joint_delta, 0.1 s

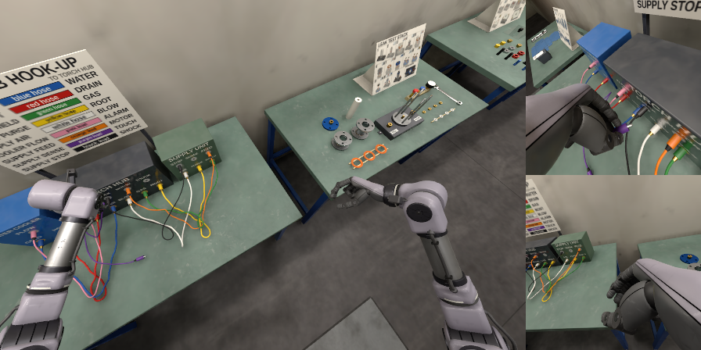R joints 0 42 123 77 -75 28, 421 -242 279, -29 63 -72, 95 27 -15, 23, tips 15 28 125, 22 66 125, 5 66 125, -11 40 66, -27 38 59. L joints 2 48 97 25 -97 112, 418 591 200, 21 -21 -95, 27 -92 27, 7, tips 15 -35 124, 21 -58 126, 5 -57 125, -12 -43 56, -28 -40 50. Torso joints 632. Base. Head 0 64. Camera 222 0 874, 44 0 -90, 0 -100 0

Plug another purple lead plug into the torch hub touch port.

R500500500500501500501t500500500i500500500m500500500r500500500l500500500 L559397482441454509493t502487496i499509496m500506497r500500500l500500500 B500500500 E500500
